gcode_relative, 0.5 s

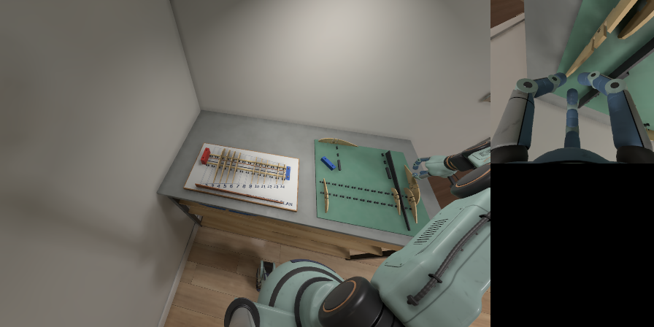R 579 -492 74, 34 -9 -94, 12 99 -5, 20, tips 0 -18 147, 16 9 146, -15 9 146. Base. Camera 37 224 737, 53 11 -84, 20 -98 0

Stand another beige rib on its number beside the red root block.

G91 G1 X-0.5 Y0.2 Z-17.1 A0.0 B0.0 C0.0 S20.0
